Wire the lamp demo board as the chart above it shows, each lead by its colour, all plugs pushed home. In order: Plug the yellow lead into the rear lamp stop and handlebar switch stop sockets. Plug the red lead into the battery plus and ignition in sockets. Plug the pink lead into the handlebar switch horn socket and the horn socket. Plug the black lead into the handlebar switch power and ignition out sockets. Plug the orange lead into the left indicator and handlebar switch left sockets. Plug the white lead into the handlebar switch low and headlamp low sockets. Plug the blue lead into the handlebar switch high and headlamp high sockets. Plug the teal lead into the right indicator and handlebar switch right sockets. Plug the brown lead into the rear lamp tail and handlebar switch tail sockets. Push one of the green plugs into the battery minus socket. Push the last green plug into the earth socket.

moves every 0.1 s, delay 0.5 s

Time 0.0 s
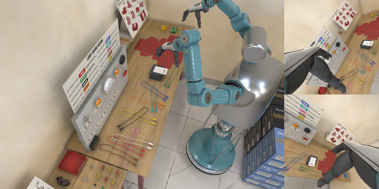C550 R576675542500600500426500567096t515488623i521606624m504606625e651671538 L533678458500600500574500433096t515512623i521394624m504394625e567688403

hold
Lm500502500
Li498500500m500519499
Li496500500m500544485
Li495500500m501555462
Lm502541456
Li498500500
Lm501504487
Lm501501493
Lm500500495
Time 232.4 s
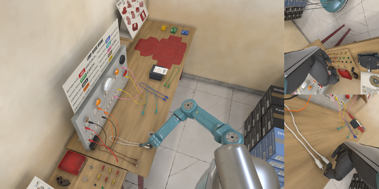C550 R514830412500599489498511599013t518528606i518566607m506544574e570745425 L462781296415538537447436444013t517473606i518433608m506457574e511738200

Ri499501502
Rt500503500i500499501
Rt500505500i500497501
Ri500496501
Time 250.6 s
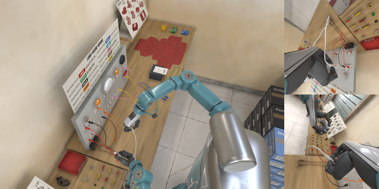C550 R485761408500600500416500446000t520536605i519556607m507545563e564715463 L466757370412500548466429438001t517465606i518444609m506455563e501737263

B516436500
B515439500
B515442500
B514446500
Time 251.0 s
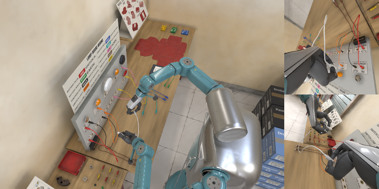C550 R487761438500600500416500446000t520536605i519556607m507545563e566715493 L468757401412500548466429438001t517465606i518444609m506455563e503737294

B513450499
B511456499
B509463500
B508469500
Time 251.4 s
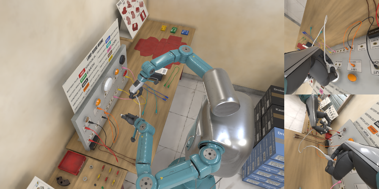C550 R489761467500600500416500446000t520536605i519556607m507545563e568715522 L471757430412500548466429438001t517465606i518444609m506455563e506737322

B506476500
B504484500
B502492500
hold
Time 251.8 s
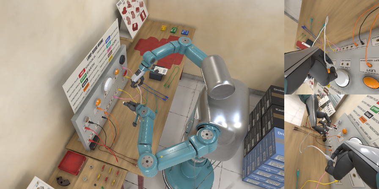C550 R491761488500600500416500446000t520536605i519556607m507545563e570716542 L472757451412500548466429438001t517465606i518444609m506455563e507737343

hold
hold
Li505520483
hold
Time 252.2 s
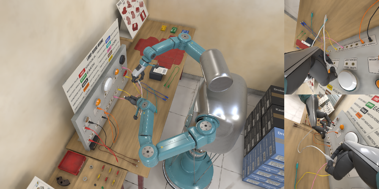C550 R492761496500600500416500446000t520536605i519556607m507545563e570716551 L473757459412500548466429438001t517465606i518444609m506455563e508737351

Rt499512495i503486490
hold
hold
hold
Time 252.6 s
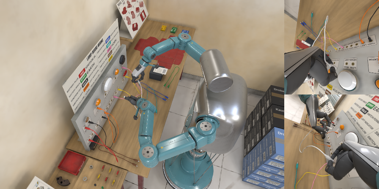C550 R492761496500600500416500446000t520536605i519556607m507545563e570715550 L473757459412500548466429438001t517465606i518444609m506455563e508737351

hold
R499514502 L501514500500499500500
R497530503 L501529501
R496542505500501500500 L502544502500498499500
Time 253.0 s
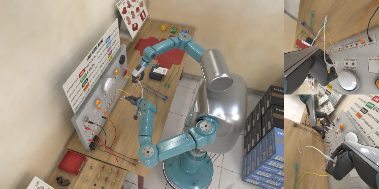C550 R492761496500600500416500446000t518536606i519556607m507545563e570715550 L473757459412500548466429438001t517465606i518444609m506455563e508737351

R495545505 L502552502499497499500
R496540505e498517499 L503558501499496499500
R497530503e499511499 L501560502500496499500
R499516502 L492558505500496499500
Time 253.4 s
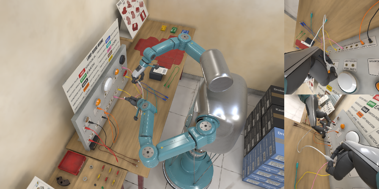C550 R491767497501600500416501446000t518536606i519556607m507545563e570719551 L473763459412500547467429438001t517465606i518444609m506455563e508741352

L481553508499496499500
L467541513499496499500
L455528517500497499500
L450516517500498499500
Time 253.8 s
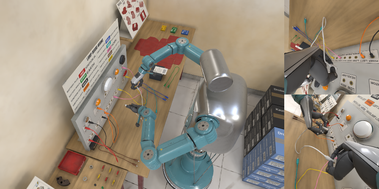C550 R489783498501600500415500447000t518536606i519556607m507545563e569726550 L474787459409502542469430436001t517465606i519444608m506455563e513757355

L453509516
L463503513500499500500
L474499509
L486498504
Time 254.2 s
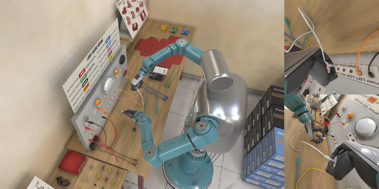C550 R489785499500600500415500447000t518536606i519556607m507545563e569727550 L460805465407503537472430435001t517465606i519444608m506455563e515765366

L495499501t503485492i505519485
Lt502489495i504516488m500499499
Lt502493498i503512491
Lt501494498
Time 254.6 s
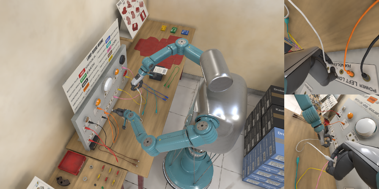C550 R489785499500600500415500447000t518536606i519556607m507545563e569727550 L444808470407503536472430435001t517465606i519444608m506455563e512762378

Li503511492
R500500499 L500499500
R500500498
L500500499t501492497
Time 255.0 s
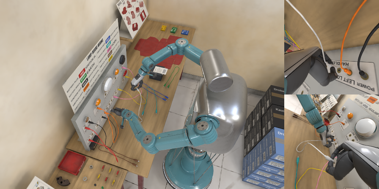C550 R489785499500600500415500447000t518536606i519556607m507545563e569727550 L443808470407503536472430435002t517466607i519444608m506455562e512761379

L500500499t501491497i503512492
Lt501491496
Lt501490496i503512491m500500501
L498500501500501500500
